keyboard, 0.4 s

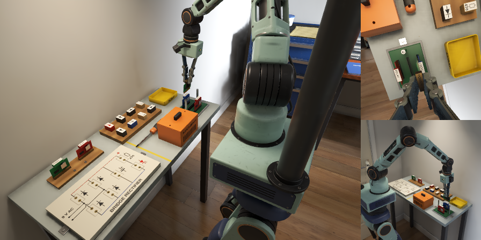R 17 488 1005, -9 99 6, -85 -10 52, 12. Base. Camera 655, -2 59 81, 100 4 0

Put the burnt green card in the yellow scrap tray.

> a49 w37 i8 j14 x12
